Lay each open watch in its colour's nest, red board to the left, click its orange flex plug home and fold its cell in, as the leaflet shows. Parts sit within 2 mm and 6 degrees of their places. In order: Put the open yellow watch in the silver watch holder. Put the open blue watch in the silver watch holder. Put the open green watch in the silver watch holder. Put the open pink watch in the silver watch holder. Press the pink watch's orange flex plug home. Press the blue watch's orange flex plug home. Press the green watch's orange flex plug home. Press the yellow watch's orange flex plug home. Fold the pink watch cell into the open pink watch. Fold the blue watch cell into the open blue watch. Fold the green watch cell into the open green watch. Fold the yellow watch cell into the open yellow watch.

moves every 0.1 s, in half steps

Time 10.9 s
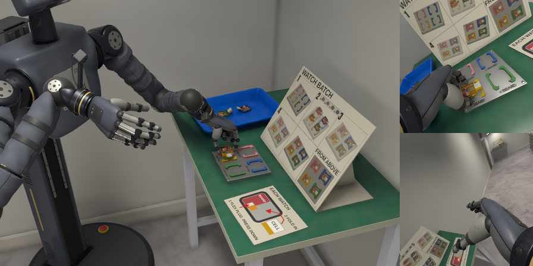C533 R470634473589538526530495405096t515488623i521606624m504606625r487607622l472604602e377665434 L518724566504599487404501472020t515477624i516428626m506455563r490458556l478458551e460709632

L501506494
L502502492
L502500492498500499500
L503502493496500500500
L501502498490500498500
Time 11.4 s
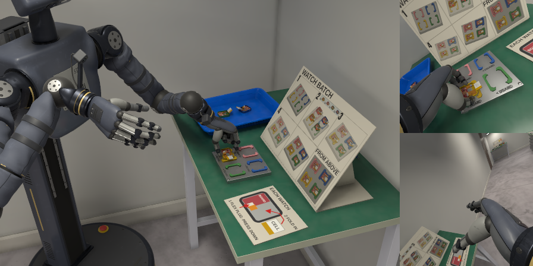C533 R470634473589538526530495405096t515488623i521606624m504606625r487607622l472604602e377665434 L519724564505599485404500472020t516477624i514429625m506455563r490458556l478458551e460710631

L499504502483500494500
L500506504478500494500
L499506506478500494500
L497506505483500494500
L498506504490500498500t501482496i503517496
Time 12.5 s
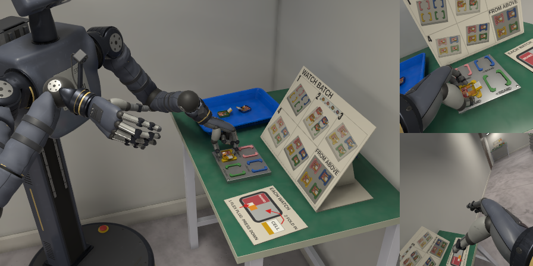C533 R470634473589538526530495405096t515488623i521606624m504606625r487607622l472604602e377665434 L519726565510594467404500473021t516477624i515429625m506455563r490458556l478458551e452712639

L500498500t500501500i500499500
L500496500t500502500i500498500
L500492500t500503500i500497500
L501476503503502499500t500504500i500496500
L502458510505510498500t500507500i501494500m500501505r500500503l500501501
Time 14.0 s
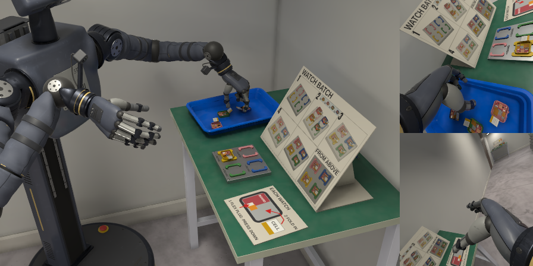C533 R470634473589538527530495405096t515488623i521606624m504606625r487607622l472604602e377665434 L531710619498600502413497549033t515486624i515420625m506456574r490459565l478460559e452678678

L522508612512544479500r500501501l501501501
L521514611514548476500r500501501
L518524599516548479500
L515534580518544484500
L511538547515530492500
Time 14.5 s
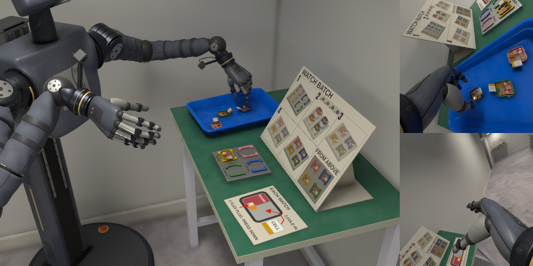C533 R470634473589538526530495405096t515488623i521606624m504606625r487607622l472604602e377665434 L537715644518598510438503578033t515486624i515420625m506456574r490460566l479461560e441679682

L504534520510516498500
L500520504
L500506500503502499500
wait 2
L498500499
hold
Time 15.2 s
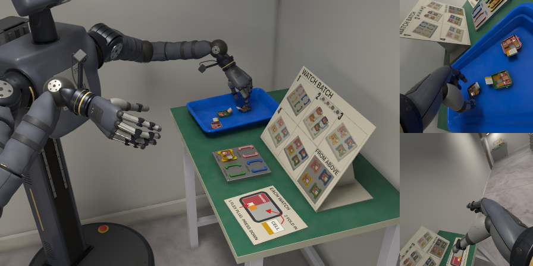C533 R470634473589538526530495405096t515488623i521606624m504606625r487607622l472604602e377665434 L538720647520597514444500583033t515486624i515420625m506456574r490460566l479461560e441680681

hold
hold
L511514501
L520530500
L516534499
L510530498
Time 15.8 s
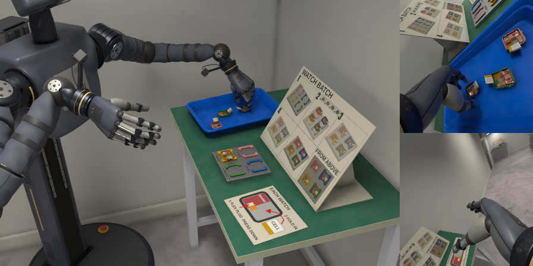C533 R470634473589538526530495405096t515488623i521606624m504606625r487607622l472604602e377665434 L540725646520597514444500583033t515486624i515420625m506456574r490460566l479461560e443680680

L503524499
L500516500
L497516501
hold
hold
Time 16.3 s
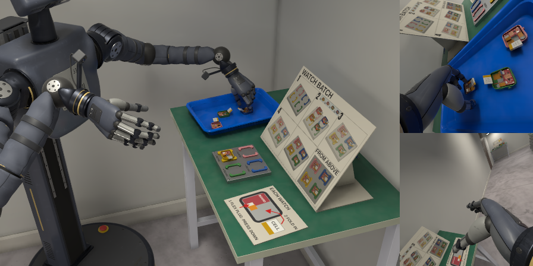C533 R469634473589538526530495405096t515488623i521606624m504606625r487607622l472604602e377665434 L541727646521597513444501583033t515486624i515421625m506456574r490460566l479461560e443682680

hold
L498490504i501499501
L497466501503502504500
L496450494502510501500
L490452489500516500500
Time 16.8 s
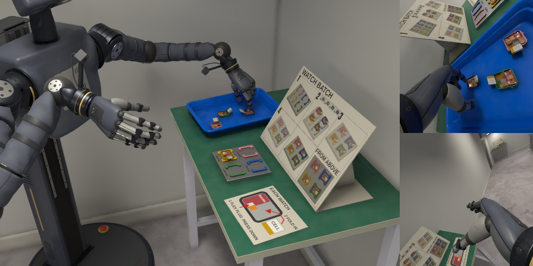C533 R470634473589538526530495405096t515488623i521606624m504606625r487607622l472604602e377665434 L540721646521597513446500584033t515486624i516420626m506456574r490460566l479461560e444679681

L490480489500514500500
L494508490500510500500
L497514496499506502500
hold
hold
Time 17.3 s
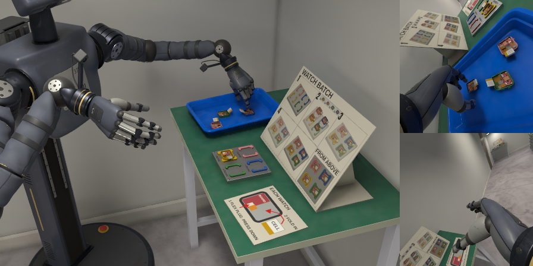C533 R470634473589538526530495405096t515488623i521606624m504606625r487607622l472604602e377665434 L539720644521597511454500589033t515486624i516420626m506456574r490460566l479461560e444679681

hold
hold
hold
L516512485500514500500
L529524476500526500500
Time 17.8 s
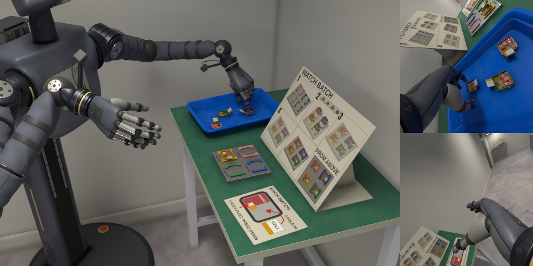C533 R470634473589538526530495405096t515488623i521606624m504606625r487607622l472604602e377665434 L540721643522597510457500590033t515486624i516420626m506456574r490460566l479461560e446678680

L527532480501522498500
L515536487500514500500
L503530495500506500500
L498516499
L498508499
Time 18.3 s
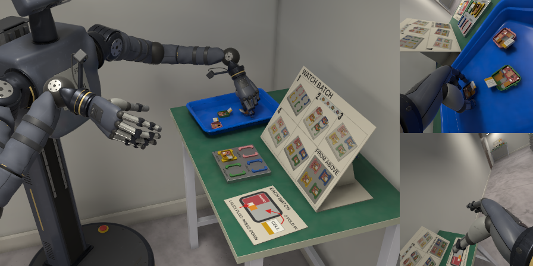C533 R470634473589538526530495405096t515488623i521606624m504606625r487607622l472604602e377665434 L544729639523597508468500595033t515486624i516420626m506456574r490460566l479461560e452680677

L500504500
Li499500500
hold
Lt500496500i500504500
Lt500495500i500505500
hold
Lt500496500i500506500
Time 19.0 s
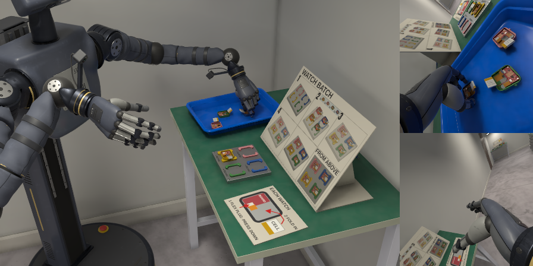C533 R470634473589538526530495405096t515488623i521606624m504606625r487607622l472604602e377665434 L544729639523597508468500595028t515483624i515423626m506456574r490460566l479461560e452680677

Lt500496500i500506500
Lt500496500i500506500
Lt500496500i500507500
Lt500495500i500507500
Lt500499500i501504499
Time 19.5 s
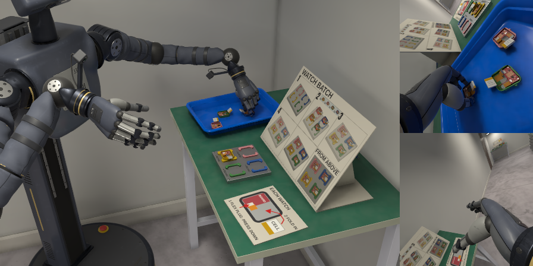C533 R470634473589538526530495405096t515488623i521606624m504606625r487607622l472604602e377665434 L544728639523597507468500595022t515479625i514428626m506457574r490460566l479461560e452680677

Lt501493499i502510498m500500499r500500499l500499499
Lt502486497i503516496m500500497r500500497l500500497
Lt502482496i503519495l501500497
L500500500m500500497r500500497l501500497
L499478497499496502500t501482496i502519495m500500497r500500497l501499497
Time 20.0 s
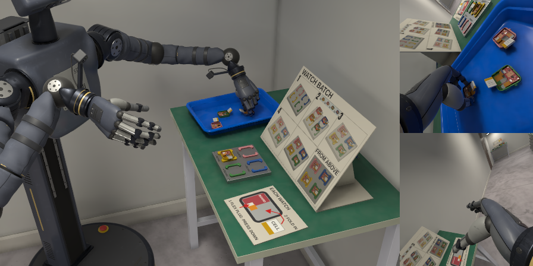C533 R470634473589538526530495405096t515488623i521606624m504606625r487607622l472604602e377665434 L544728639523597508468500595020t515478625i516430626m506456571r490460562l479461556e452680677

L501452489497490501500t501484496i501516496m500500497e499478513
L501436461490472498500t501490498i501511498m500500497r500500497l500500498e491480514
L498434428485456495500t501491498i501509498m500500497l500500498e487494509
L497448399479448492500i502510498m500500497r500499497l500500498e493514497
L498466382477446492500t501488498i502512498m500500497l500499498e504536478
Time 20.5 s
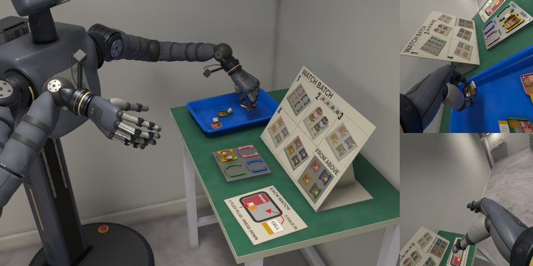C533 R470634473589538526530495405096t515488623i521606624m504606625r487607622l472604602e377665434 L543714622524597504438513577021t515479624i515430626m506456566r490460558l479460553e450678679

L500478374477448492500t501486497i502513497e518560453
L501484372477450493500t501484497i502515497m500499498r499499499l500499499e527582424
L501490370478450499500t501483496i502517495l500499499e538592396
L503494371484450506500t501481496i502519495r500499499e551584372
L503498371489450510500r500499499e559568351
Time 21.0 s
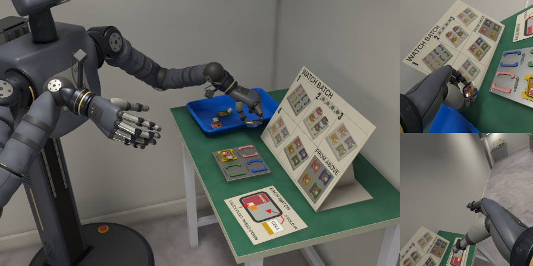C533 R470634473589538526530495405096t515488623i521606624m504606625r487607622l472604602e377664434 L544711586524597498410523537021t515479624i515430625m506455563r490458557l478459551e459698656

L504502369492450516500
L506508370496446522500t502482496i503518495r500499499
L506514375499444526500
L503528386501444522500
L502542406500446518500
